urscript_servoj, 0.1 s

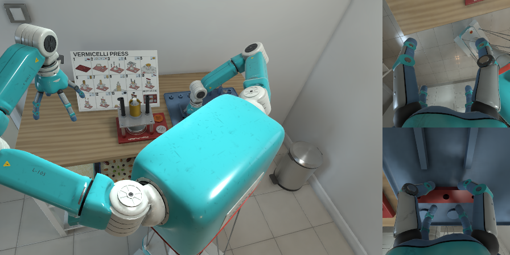R joints 67 77 -100 119 -108 55 49, 345 -357 27, 0 -1 -100, -98 -22 0, 60, tips 0 -37 123, 37 0 123, 0 36 123, -37 0 123. L joints 98 57 -60 93 -72 109 -28, 449 206 410, 0 0 -100, 0 -100 0, 126, tips 0 73 123, 73 0 123, 0 -73 123, -73 0 123. Torso joints 485. Base. Camera -186 401 973, 39 -56 -73, -73 -67 12
servoj([1.1708, 1.3391, -1.7435, 2.0759, -1.8910, 0.9623, 0.8536]) # right
rq_move(134) # right
set_thumb([0.000, -0.037, 0.123]) # right
set_index([0.037, 0.000, 0.123]) # right
set_middle([0.000, 0.036, 0.123]) # right
set_ring([-0.037, 0.000, 0.123]) # right
servoj([1.7086, 0.9875, -1.0472, 1.6198, -1.2526, 1.9038, -0.4865]) # left
rq_move(0) # left
set_thumb([0.000, 0.073, 0.123]) # left
set_index([0.073, 0.000, 0.123]) # left
set_middle([0.000, -0.073, 0.123]) # left
set_ring([-0.073, 0.000, 0.123]) # left
set_torso([0.485])
set_base([0.000, 0.000, 0.0000])

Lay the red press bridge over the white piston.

servoj([1.1532, 1.3226, -1.7460, 2.0634, -1.9158, 0.9529, 0.8673]) # right
rq_move(151) # right
set_thumb([0.000, -0.032, 0.123]) # right
set_index([0.032, 0.000, 0.123]) # right
set_middle([0.000, 0.031, 0.123]) # right
set_ring([-0.032, 0.000, 0.123]) # right
